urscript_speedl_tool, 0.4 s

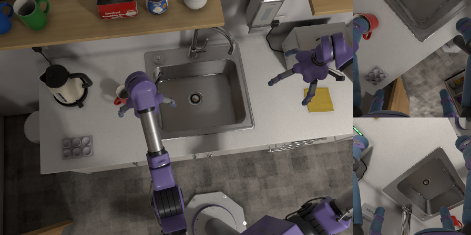R 511 1103 442, -1 100 1, -97 -1 -22, 195, tips 0 -110 179, 109 0 179, 0 109 179, -109 0 179. L -104 1140 313, 0 100 0, 98 0 20, 195, tips 0 110 179, 110 0 179, 0 -110 179, -110 0 179. Camera 2381, 1 97 24, 100 -1 0

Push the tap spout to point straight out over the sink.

speedl(in_tool([-0.032, -0.010, 0.058, -0.14, -0.14, -0.20]), a=5) # right
rq_move(0) # right
set_thumb([0.000, 0.000, 0.000]) # right
set_index([0.000, 0.000, 0.000]) # right
set_middle([0.000, 0.000, 0.000]) # right
set_ring([0.000, 0.000, 0.000]) # right
speedl(in_tool([0.000, 0.000, 0.000, 0.00, 0.00, 0.00]), a=5) # left
rq_move(0) # left
set_thumb([0.000, 0.000, 0.000]) # left
set_index([0.000, 0.000, 0.000]) # left
set_middle([0.000, 0.000, 0.000]) # left
set_ring([0.000, 0.000, 0.000]) # left
